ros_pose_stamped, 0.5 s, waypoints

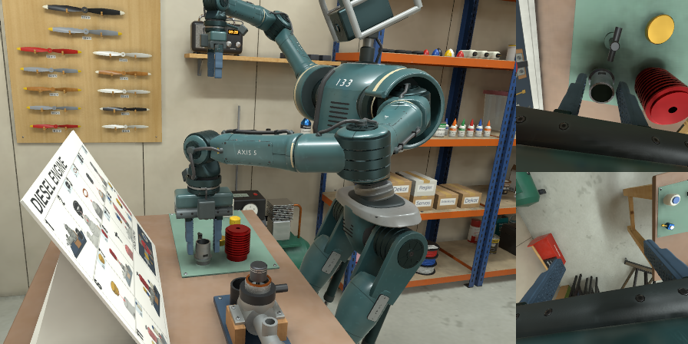R 387 -277 368, 0 0 -100, 0 100 0, 110. L 501 234 35, -1 0 -100, -100 2 1, 42. Base. Camera 630 991 403, -29 -92 -26, -96 29 5
right_pose: {position: {x: 0.3872, y: -0.2774, z: 0.3678}, orientation: {x: 0.001, y: 1.000, z: 0.000, w: 0.000}}
right_gripper: {position: 0.1100}
left_pose: {position: {x: 0.5005, y: 0.2338, z: 0.0349}, orientation: {x: 0.701, y: -0.714, z: -0.004, w: 0.002}}
left_gripper: {position: 0.0424}
base: {forward: 0.0000, left: 0.0000, turn_left: 0.000}

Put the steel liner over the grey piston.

left_pose: {position: {x: 0.5005, y: 0.2338, z: 0.0339}, orientation: {x: 0.701, y: -0.714, z: -0.003, w: 0.001}}
left_gripper: {position: 0.0024}
base: {forward: -0.0002, left: 0.0003, turn_left: 0.000}
